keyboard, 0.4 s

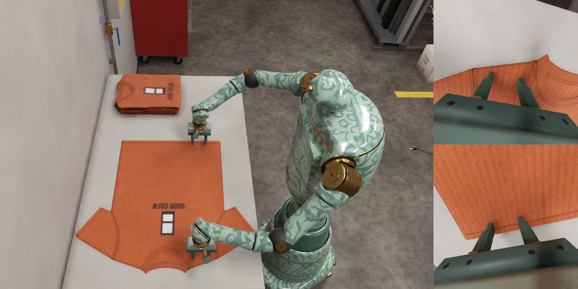R -11 1538 1386, -1 100 0, -100 -1 -3, 50. L 13 1546 776, 0 100 1, -100 0 -4, 50. Base. Camera 1563, 4 75 67, 100 -5 0

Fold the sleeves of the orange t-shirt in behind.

R> d1 f3 L> f2
